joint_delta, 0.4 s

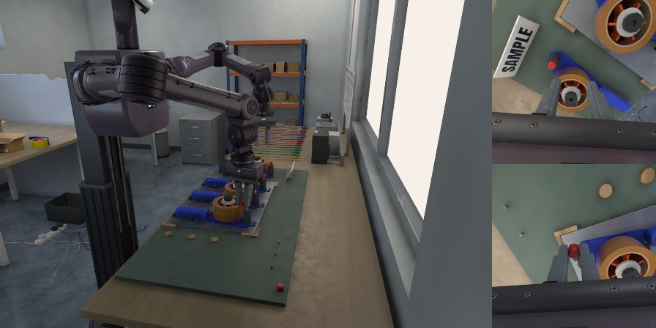R joints 98 36 -112 99 -72 3 76, 480 -159 128, 0 0 -100, -97 24 0, 15. L joints 123 63 -133 109 -72 10 -109, 441 337 178, 0 -1 -100, -88 -48 1, 36. Torso joints 792. Base. Camera 698 -1017 551, -22 92 -32, 97 23 -1

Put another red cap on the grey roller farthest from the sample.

R498405475469536512565485 L498499500500502499501500 T502 B500500500
